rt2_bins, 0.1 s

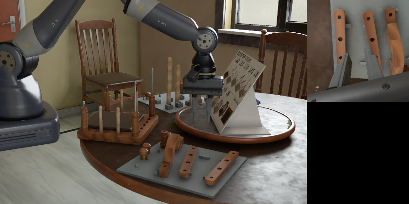R 520 -326 189, 0 0 -100, -81 59 0, 25. Base. Camera -81 -1222 535, 43 86 -27, 90 -44 1

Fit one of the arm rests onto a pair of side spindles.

0 135 128 124 128 128 120 149 128 128 128
